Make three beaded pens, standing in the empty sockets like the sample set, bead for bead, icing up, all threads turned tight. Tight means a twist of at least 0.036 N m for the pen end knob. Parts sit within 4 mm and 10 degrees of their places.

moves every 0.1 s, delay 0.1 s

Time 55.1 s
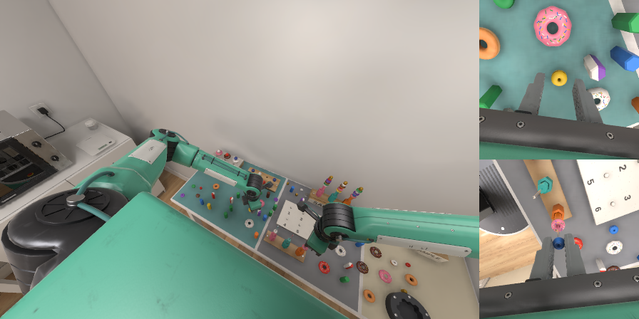C549 R565657288500600500567500574015e642562256 L515692336500600500530500405037e432597352

R499514499
R499519499 L499504499
R499520499 L499509499500499500500
R499518498e496509504 L499511499
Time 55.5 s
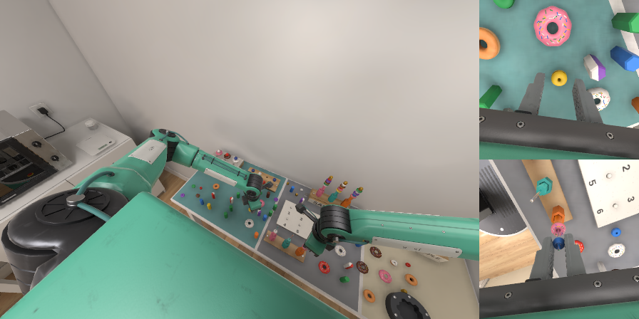C549 R565663288500600500567500574015e641567257 L515693336500600500530500405037e432598352

R499514498e497507503 L500509499
R499509499 L500506499
R499506499 L500503498
L500501499
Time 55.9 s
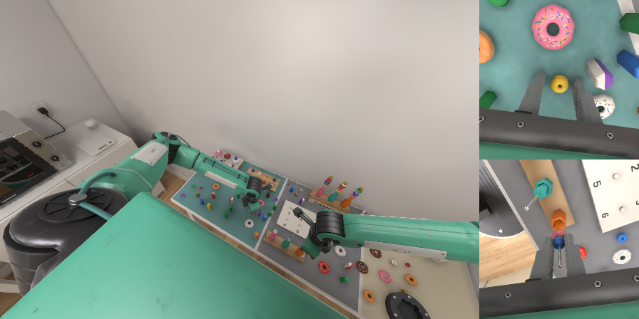C549 R565668287500600500567500574015e640569258 L515697336500600500531500405037e433599351

hold
R500500499
R500500499500500500512 L500499499500500500478
hold
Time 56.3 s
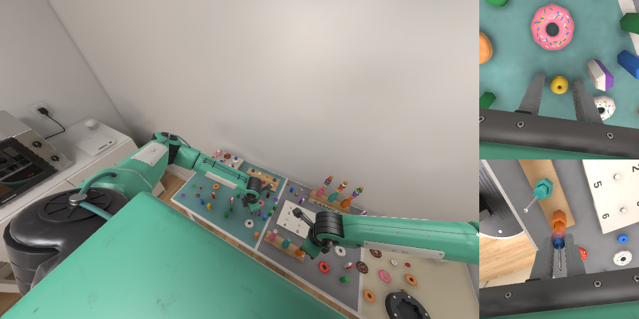C549 R565669288500600500567500574015e640570258 L515697336500600500531500405037e433600351

hold
hold
R499498499 L500498499
R499491499 L500491499500500500492
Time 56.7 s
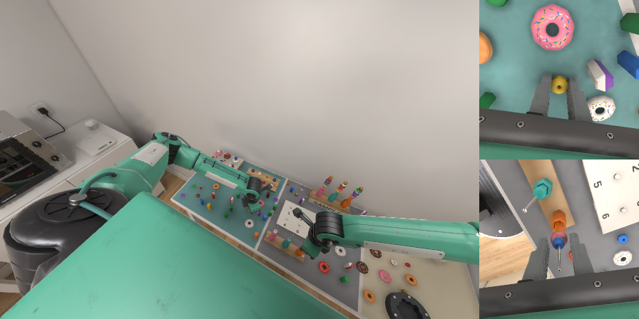C549 R565669287500600500567500574027e640570258 L515697336500600500531500405020e433600351

R500482498 L500481498
R504474493 L503468496
R511471488500501500503 L507458494
R528480487500505500500e519481470 L514453489e510482509
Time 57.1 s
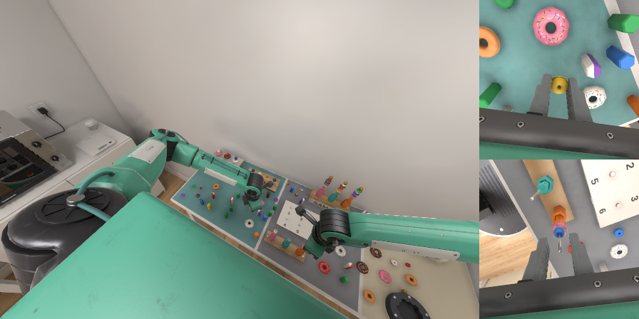C549 R566662286500600500567500574028e642566256 L516688335500600500531499405020e432597352

R545492491500509500500e523486458 L522452484
R555502499500512500500e523490454 L529456479
R556505506500514500505e517494460 L534461475
R555506513500515500500e512496468 L537465473
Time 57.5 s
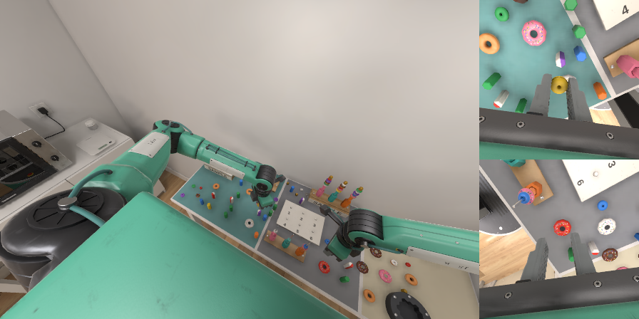C549 R584659284500600500576500564035e650560241 L525670329500600500531500405020e438591356

R553509515500516500500e508498476 L537471470
R552510517500517499500 L538474468
R551512518500518499503 L538479464
R549515519501517500500 L537483462
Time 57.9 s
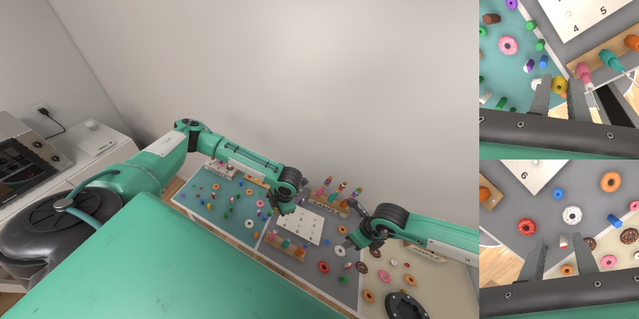C549 R606664291500600499589500545038e654559229 L541658317500600500531500405020e456589357

R548517519501517500500 L533487461
R547521519500516499500 L523492462
R544525520500516499500 L512496465
R539530518501514499500e494518516 L501499475
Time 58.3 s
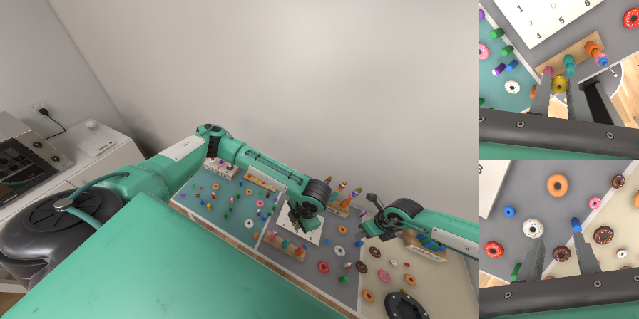C549 R626672299500600499598500522038e654564228 L553654301500600500531500405020e474592353

R533534516501512499500e493520517 L495501485e506502498
R524535512501509499500e492522516 L494501493
R514532507500505500500e492521514
R506524503500502500500
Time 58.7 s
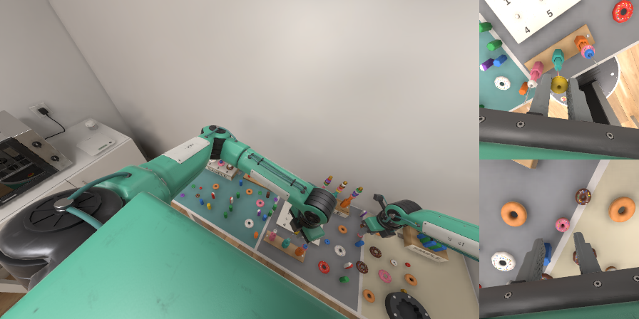C549 R639686305500600500600500506038e652571233 L553654296500600500531500405020e478592351

R501515501
R498507500
hold
hold
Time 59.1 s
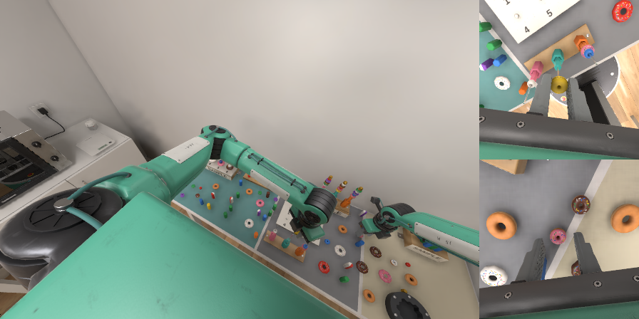C549 R641692306500600500600500505038e650575236 L553653296500600500531500405020e478592351

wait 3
R498498500 L498500499
hold
hold
L498499500
hold
hold
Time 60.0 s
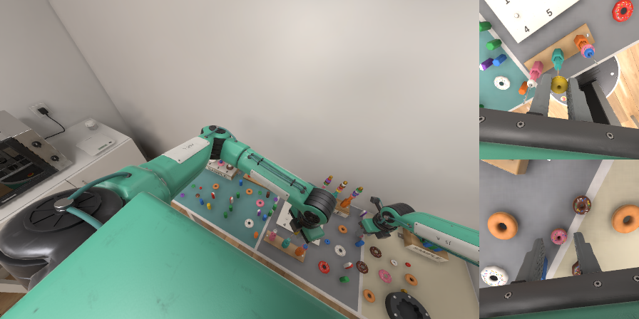C549 R640691306500600500600500505038e650575236 L553653296500600500531500405020e478592351

L497500499
L494501498
L493501497
L493501498
L494502498501500500500
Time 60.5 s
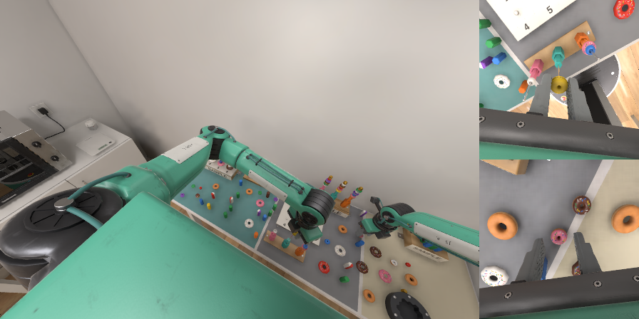C549 R640691306500600500600500505038e650575236 L551654295500600500531500405020e477593351

L496504499
L498505499
L499505500
L499505500
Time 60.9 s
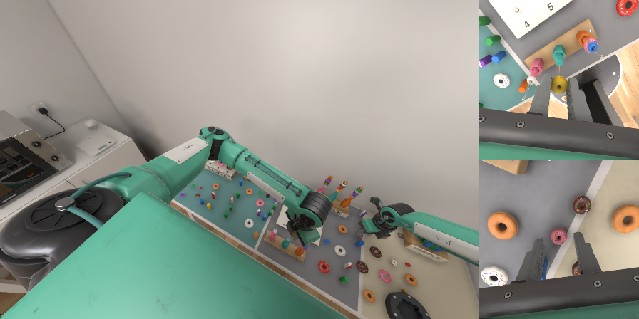C549 R640691306500600500600500505038e650575236 L550656295500600500531500405020e477594351

hold
L498501500
hold
hold
L499508499
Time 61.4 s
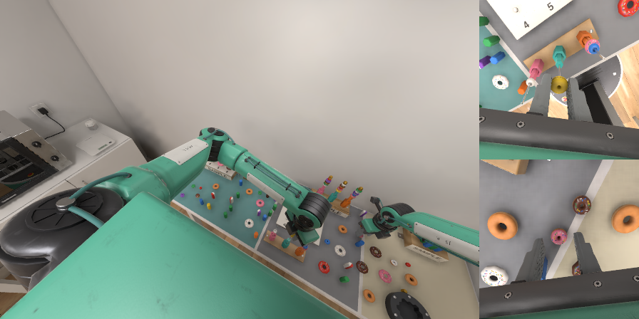C549 R640691306500600500600500505038e650575236 L550657295500600500531500405020e476594351

L499517499
R499503500 L499523500499500500500
R499508500 L499524500
R498510500 L499523500
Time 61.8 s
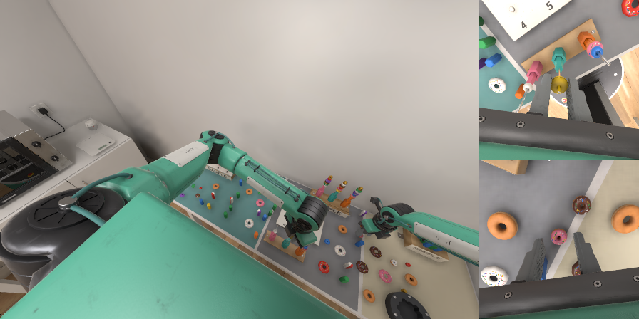C549 R641693306500600500600500505038e649577237 L550664295500600500531500405020e475599349

R498508500 L499519499
R499505499 L499512500
R499503499 L499507499e500500499
L499503499
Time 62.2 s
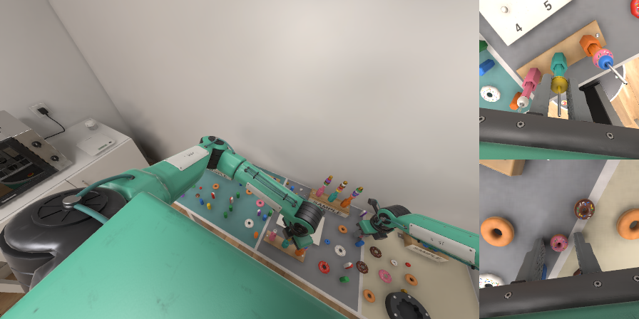C549 R640696306500600500600500505038e649578237 L550671295500600500531500405020e475601348

L499501500
hold
R499498499501501500478 L499499500500500500513
hold
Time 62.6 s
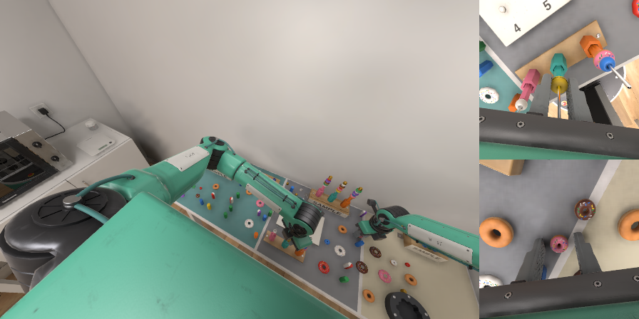C549 R640697306500600500600500505038e649579237 L550673295500600500531500405020e475602348

R499499500500500500500
hold
R498497500 L498498500
R499490499500500499491 L498491500
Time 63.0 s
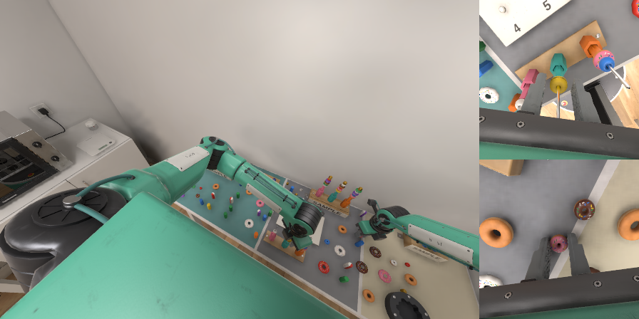C549 R640697306500600500600500505022e649579238 L550673295500600500531500405033e475602348

R498480499 L499481499
R492468498500500500500 L501469499
R484458497 L505462503
R473455495 L518471516500501500500
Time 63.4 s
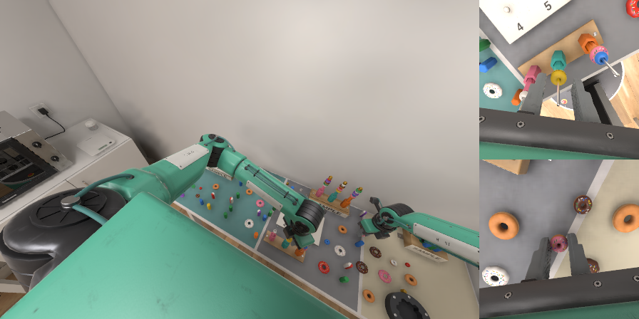C549 R639690306500600500600500505022e650574235 L550666295500600500531500405033e476599349

R464456494 L529487529500502500500
R457462493e502480500 L523498543500503500500e503487505
R452467493e500483505 L508501552500504499503e488486510
R447472493e498488509 L491505556500505499500
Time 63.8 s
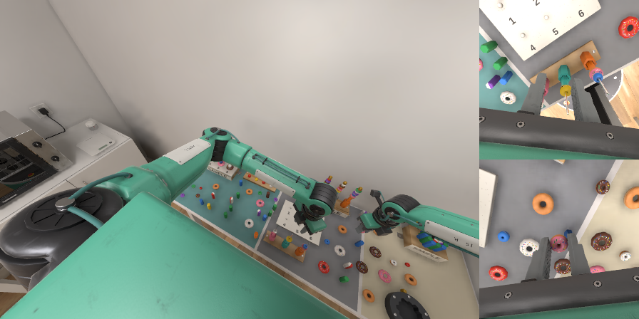C549 R626672304500600501600500505022e653565232 L560659306499600499528500404033e479593351

R445474492e496491513 L480508554501506499500
R445478492e495493516 L474510550501506500500
R444481491e493497520 L471512548501506500500
R444483491e490498525 L469515546500506500500
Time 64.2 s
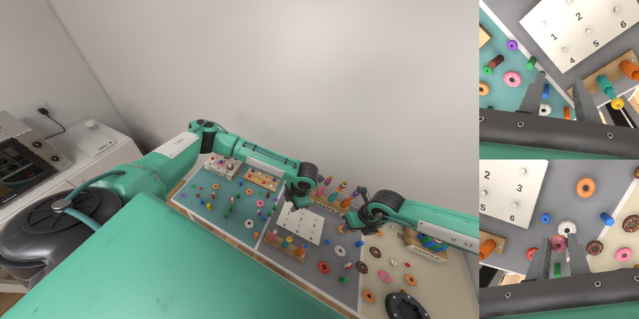C549 R605662301500600501600500505022e652560236 L554662328500600500520500402036e467589355

R444485491e488499528 L468519544500506500500
R443487492e485501532 L467522541500506500500
R443490491e482503535 L467527538500505500500
R443490491e480504536 L470531534501505500500
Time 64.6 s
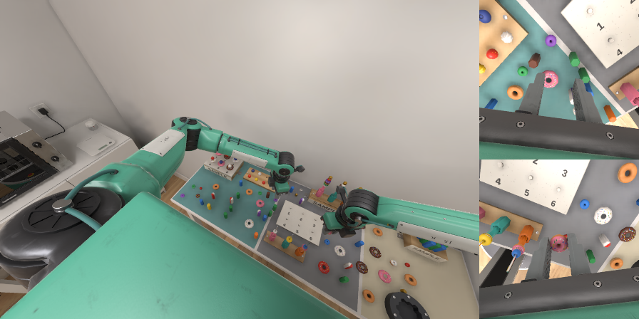C549 R582656297500600501600500505022e647559247 L541670346500600499512499401036e452588357

R445492491 L474535530501504500500
R452495492 L481536520500503500500
R460498492 L487534512500502500500
R472499495 L494526505
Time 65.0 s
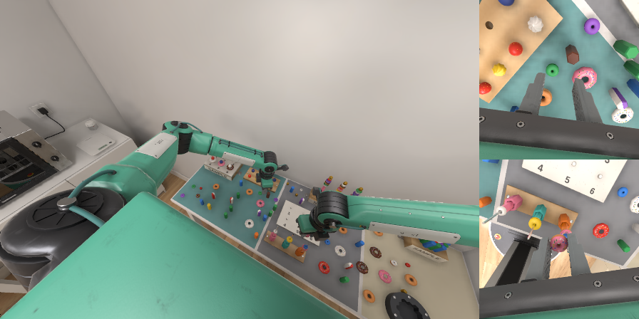C549 R560653294501600500600499505022e639562261 L531684359500600499506499400036e445592355

R482501496 L498517501
R492501497 L500507500
R497500498
L500499499
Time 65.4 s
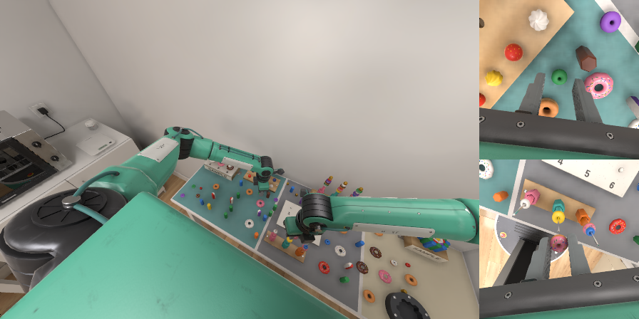C549 R551653292500600500600500505022e634565267 L529693360500600499505499400036e445596354

hold
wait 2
R501500499
L501498498
R501500499
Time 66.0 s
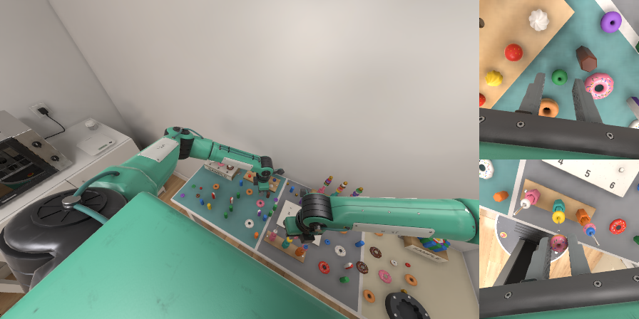C549 R551653292500600500600500505022e634565267 L529693360500600500505500400036e445596354

hold
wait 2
R500500500
R500501502
R499502503
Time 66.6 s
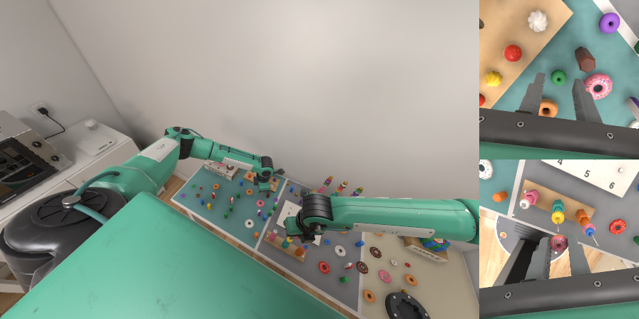C549 R552653293500600500600500505022e634565267 L529692360500600500505500400036e445596354

R499503504
R500504503
R500505501
R500505499 L500499499
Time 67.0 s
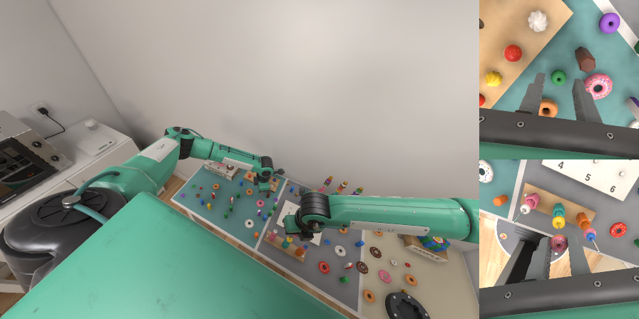C549 R552655294500600500600500505022e633566267 L529692360500600500505500400036e445596354

R499505498
R499505498
hold
hold
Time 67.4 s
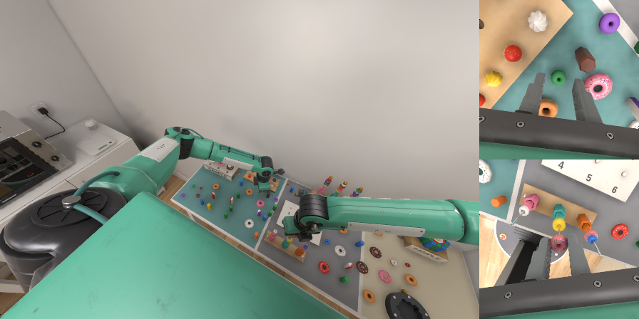C549 R551657294500600500600500505022e633568268 L529692360500600500505500400036e445596354

hold
R500506499e499502501
R500513499e497506502 L500500499501500500500
R500518500e498510501 L499504500
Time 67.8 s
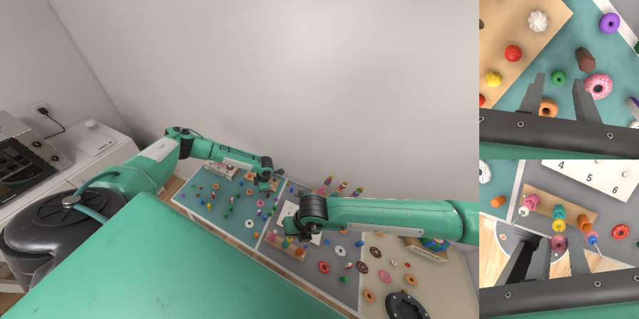C549 R551658294500600500600500505022e632568268 L529692360500600500505500400036e445596354

R500519500e499511500 L499509499
R500518499 L499510499
R500514499 L500508499
R500509499 L500505499
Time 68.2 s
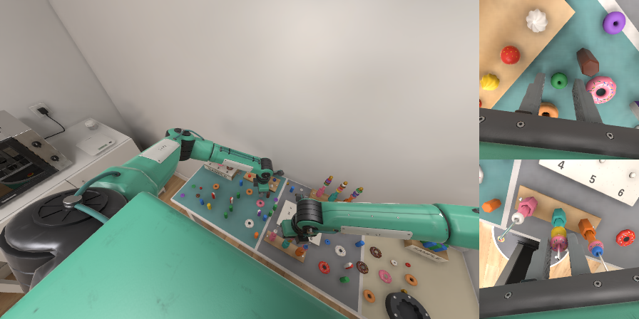C549 R552666295500600500600500505022e631572268 L529696360500600500505500400036e446597353

R500506499 L500504499
hold
hold
hold
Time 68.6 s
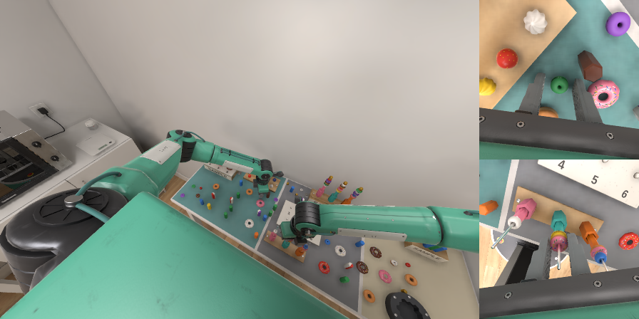C549 R552669295500600500600500505022e631574268 L529698360500600500505500400036e447599353

R500499499500500500512 L500499499500500500478
hold
hold
hold
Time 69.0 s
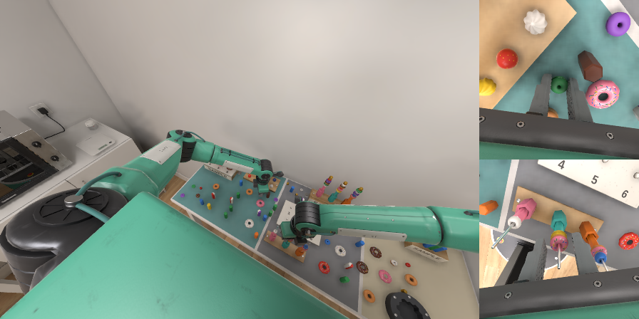C549 R552669295500600500600500505034e631574268 L529698360500600500505500400021e447599353

R500495499 L499494499
R500487498 L499486498500500500492
R502474499 L500474496e496486506
R505462500 L502461492e494480508
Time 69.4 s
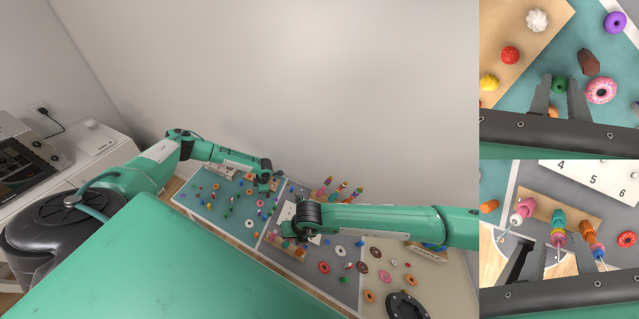C549 R552666294500600500600500505034e631573268 L529694360500600500505500400021e446598353

R516460502500499500500 L503453485e493479508
R534468505500498500500 L504450477500500500500e495480507
R549478509500498500500 L505452468e498482506
R555487510500497500500 L507456462e503485505
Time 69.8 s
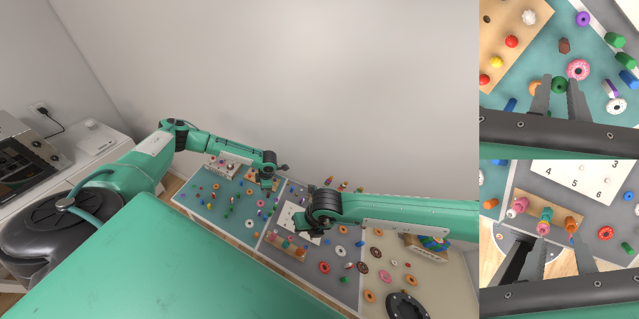C549 R562651297500600500600500506034e638562262 L531675353501600501505501400021e443589356

R557493511500496500503 L508461456
R557498512500496500500 L509465453
R557501512500496500500 L509471450
R556504511500496500500 L509475449
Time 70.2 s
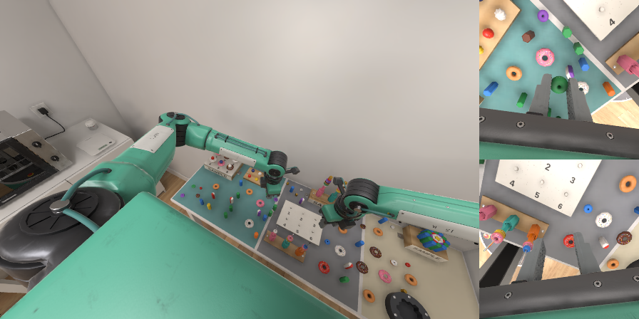C549 R585649302499600500599500512037e647556247 L534660336500600501505501400021e444584358

R555507511500495499500e509499480 L509479447
R555511511500495499500e507500484 L510483446
R554514511500495500500e505503488 L509490450
R554517511500495500500 L507497456
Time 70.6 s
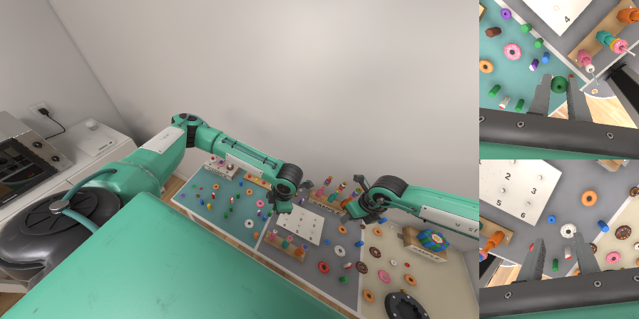C549 R608653307500600500598500518037e652556238 L538652314500600500505500400021e455585358

R552519511501495499500 L505502467e522507495
R550522510501496499500 L503506481
R548527510500496499500 L500507491
R544532510500496499500 L499504496
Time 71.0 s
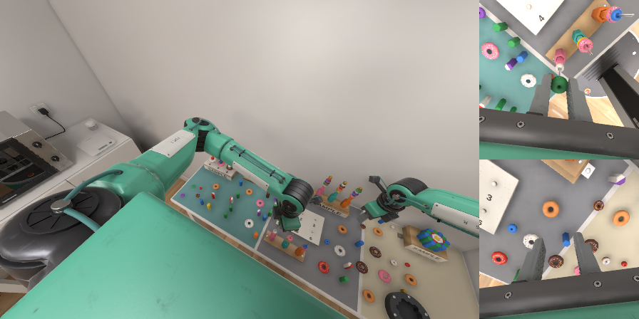C549 R630662311499600500597501525037e653559234 L540653303500600500505500400021e464588356

R538538509501496499500
R532542507501497500500
R524544505500497500500
R515540504
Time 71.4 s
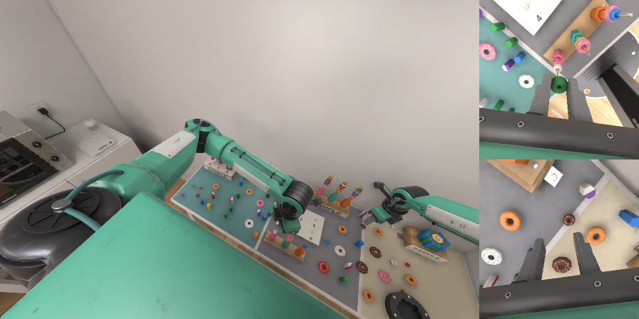C549 R646679315499600500596501530037e651569237 L540654302500600500505500400021e465589356

R506532502 L498499500
R501522501501500499500
R498512500
R498504500
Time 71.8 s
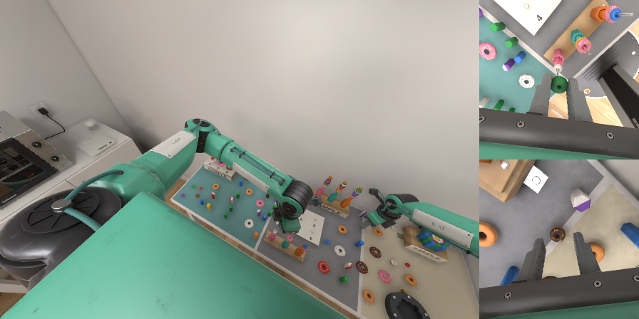C549 R649692315500600500595500531037e647580241 L540654302500600500505500400021e465589356

hold
hold
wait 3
R498498500 L498500500
R497498500
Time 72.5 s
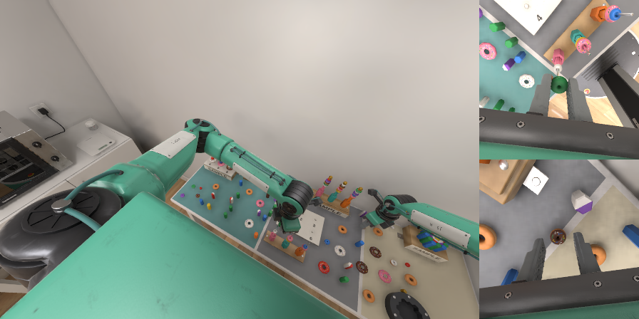C549 R649692316500600500595500531037e647580242 L540654302500600500505500400021e465589356

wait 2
R499498499
L498499500
L496500500
L494501499
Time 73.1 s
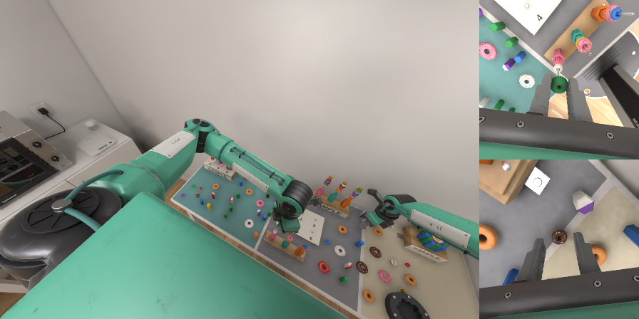C549 R649692316500600500595500531037e647580242 L540654302500600500505500400021e464589356

L493502499
L493502499
L495503499
L497504499
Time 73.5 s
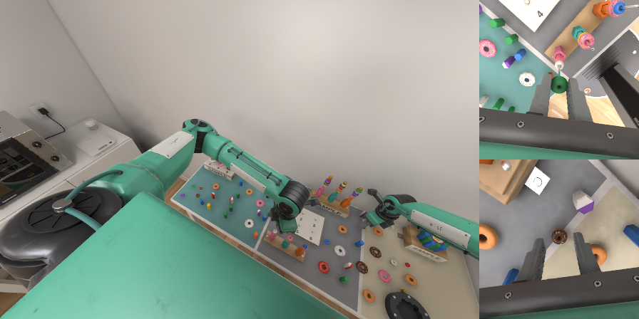C549 R649692316500600500595500531037e647580242 L537655302500600500505500400021e462589356

L498505500
L499506500
L499505500
hold
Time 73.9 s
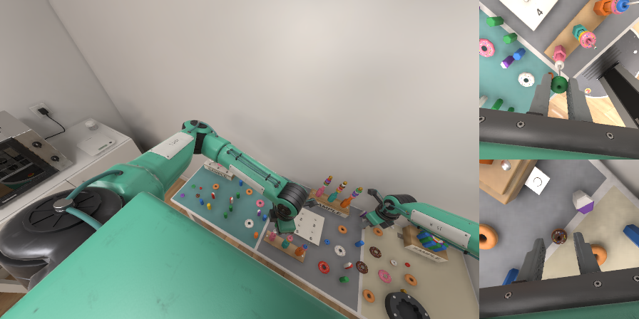C549 R649692316500600500595500531037e647580242 L537657302500600500505500400021e462590355

hold
L499501499
L499507499
R499500500 L499513499
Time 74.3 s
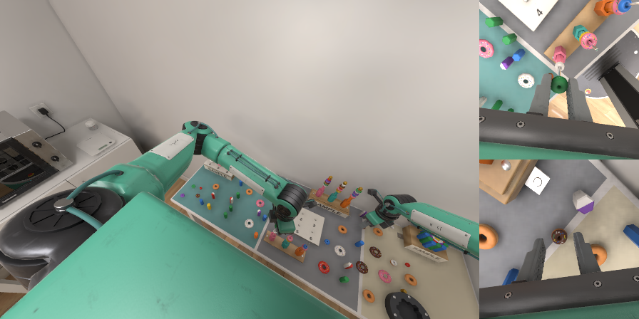C549 R649692316500600500595500531037e647580242 L537658302500600500505500400021e462591355

R499504499 L499518499
R499509499 L499520499
R499510499 L498518499
R498509499 L498514499
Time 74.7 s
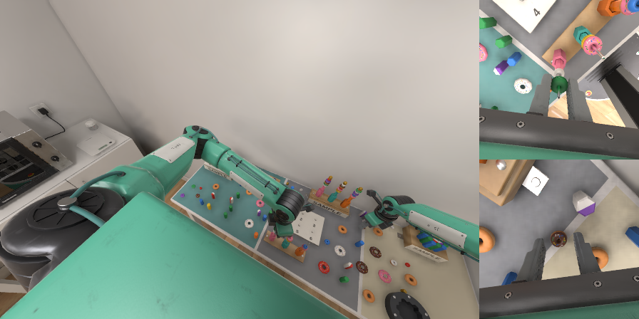C549 R649694316500600500595500531037e646581242 L537666302500600500505500400021e462595354

R499506499 L499509500
R499503499500500500479 L499506499500500499512
hold
L499500499500500500500
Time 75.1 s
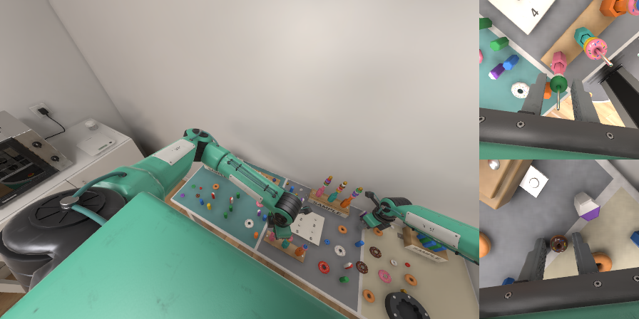C549 R649697316500600500595500531024e645583243 L537670302500600500505500400033e461597353

R499499500
R499497500 L499498500
R499489499500500500491e502492501 L499490500
R498478499 L497480500e500488506
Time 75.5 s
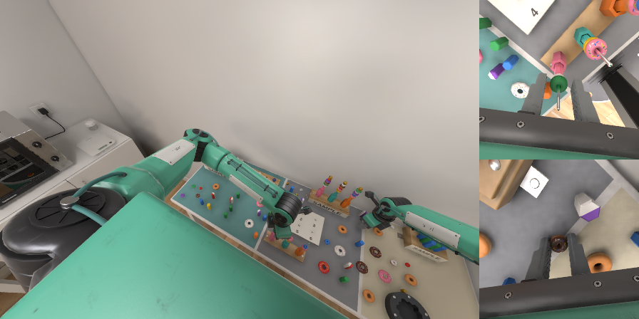C549 R649696316500600500595500531022e645583243 L537669302500600500505500400033e461597353

R495462499 L489473504
R490450498 L478472511500499500500
R480443496 L461482520500497500500
R470441495 L448493528500495500500
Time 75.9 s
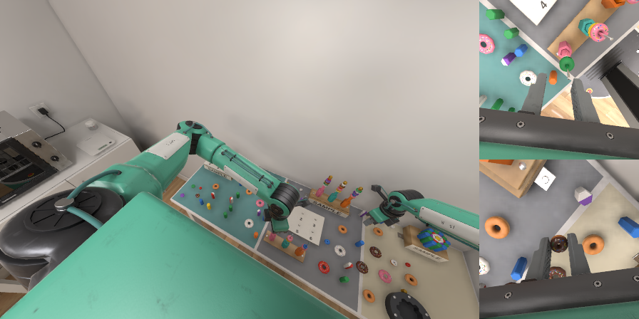C549 R646680315500600500595500531022e649573240 L531659305500600500506500400033e457591356

R459447494 L442502532500493500500e429485501
R452454493 L442504532500492500500e429482496
R446463492 L443505532500491500500
R442469491e498483510 L444506533500491500500
